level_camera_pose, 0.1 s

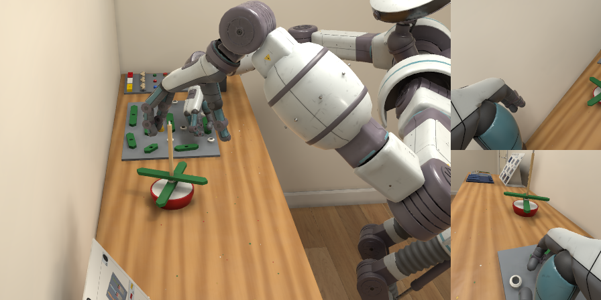R -58 869 1669, 34 92 -18, -49 1 -87, 19, tips 24 31 133, 25 86 135, 9 54 92. L -66 483 944, 0 100 0, 97 0 -25, 119, tips 21 14 152, 30 -130 154, 6 -130 154. Base. Camera 904, 1 49 87, 100 -1 0
R486717667534592482451501413019t500500500i500500500m500500500 L484621486500600500597500475119t500500500i500500500m500500500 B500500500

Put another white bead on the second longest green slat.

R487719666533592482450501414018t500501500
